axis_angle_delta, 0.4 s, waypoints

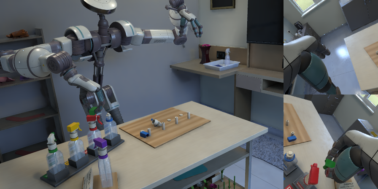R 657 -500 251, -1 0 -100, 86 51 -1, 18, tips 21 39 152, 33 76 153, 8 79 154. L 544 365 468, 0 0 -100, -100 0 0, 119, tips 21 14 152, 30 -130 154, 6 -130 154. Base. Camera 1637 -1059 656, -72 63 -31, 68 73 -9

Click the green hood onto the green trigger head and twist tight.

right position: -0.2 -12.1 0.3; rotation: -0.01 0.02 1.00 9.2; gripper: 0.3; thumb: 0.0 2.7 -0.9; index: -0.1 -1.2 -0.4; middle: -0.1 -1.5 -0.6
left position: 0.0 0.0 0.0; rotation: 0.92 0.39 0.06 0.1
base: 0.0 0.0 0.0
